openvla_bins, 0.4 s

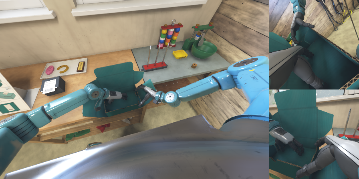R 28 52 612, -69 48 55, -23 -86 46, 96, tips 28 -13 120, 21 103 120, 3 113 117. L -119 82 655, -3 45 89, -95 27 -16, 96, tips 16 10 122, 21 -106 124, 4 -109 125. Base. Head -15 57. Camera 609, 0 -54 -84

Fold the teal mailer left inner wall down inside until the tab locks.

128 127 128 128 129 128 227 127 134 128 127 123 132 128 121 133 128 128 128 128 128 128 232 128 128 128 128 128 128 128 130 128 128 128 128 128 128
